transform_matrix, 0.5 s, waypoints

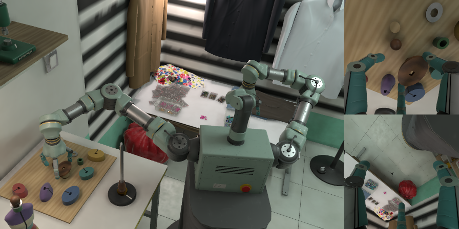R 380 -94 170, 0 0 -100, 0 100 0, 142, tips 0 -82 147, 71 41 147, -71 41 147. L 32 725 60, 0 1 -100, 72 -69 -1, 95, tips 0 59 147, 43 -25 147, -49 -30 147. Base. Camera -988 294 1191, 79 -3 -62, 3 -100 8
right matrix: -1.000 -0.001 -0.002 0.380 -0.001 1.000 -0.002 -0.094 0.002 -0.002 -1.000 0.170; gripper: 0.142; thumb: 0.000 -0.082 0.147; index: 0.071 0.041 0.147; middle: -0.071 0.041 0.147
left matrix: 0.692 0.722 0.001 0.032 0.722 -0.692 0.009 0.725 0.007 -0.005 -1.000 0.060; gripper: 0.095; thumb: 0.000 0.059 0.147; index: 0.043 -0.025 0.147; middle: -0.049 -0.030 0.147
base: 0.000 0.000 0.000

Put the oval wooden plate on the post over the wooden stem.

right matrix: -1.000 0.000 -0.001 0.381 0.000 1.000 0.000 -0.095 0.001 0.000 -1.000 0.169
left matrix: 0.783 0.622 -0.004 0.018 0.622 -0.783 0.003 0.662 -0.001 -0.004 -1.000 0.169; gripper: 0.077; thumb: 0.000 0.051 0.147; index: 0.039 -0.023 0.147; middle: -0.040 -0.020 0.147
base: 0.000 0.000 -0.001
